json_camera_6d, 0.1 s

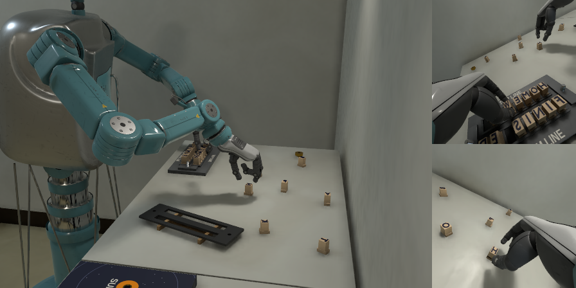R 87 92 1300, 10 83 54, 93 12 -35, 19, tips 15 23 124, 15 71 126, 7 44 74. L -39 13 1581, -12 99 1, -98 -12 18, 6, tips 16 -30 124, 16 -58 126, 7 -45 63. Base. Camera 564, 0 -95 -32
{"right": {"position": [0.087, 0.092, 1.300], "rotation": [0.357, -0.538, 0.763, 0.929, 0.121, -0.350], "gripper": 0.019, "thumb": [0.015, 0.023, 0.124], "index": [0.015, 0.071, 0.126], "middle": [0.007, 0.044, 0.074]}, "left": {"position": [-0.039, 0.013, 1.581], "rotation": [-0.177, -0.009, -0.984, -0.977, -0.116, 0.176], "gripper": 0.006, "thumb": [0.016, -0.030, 0.124], "index": [0.016, -0.058, 0.126], "middle": [0.007, -0.045, 0.063]}, "base": [0.000, 0.000, 0.000]}

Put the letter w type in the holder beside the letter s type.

{"right": {"position": [0.087, 0.092, 1.300], "rotation": [0.357, -0.538, 0.763, 0.929, 0.121, -0.350], "gripper": 0.019, "thumb": [0.015, 0.023, 0.124], "index": [0.015, 0.070, 0.125], "middle": [0.007, 0.044, 0.074]}, "left": {"position": [-0.042, 0.016, 1.580], "rotation": [-0.194, 0.062, -0.979, -0.979, -0.071, 0.190], "gripper": 0.000, "thumb": [0.017, -0.045, 0.120], "index": [0.018, -0.044, 0.121], "middle": [0.007, -0.045, 0.063]}, "base": [0.000, 0.000, 0.000]}
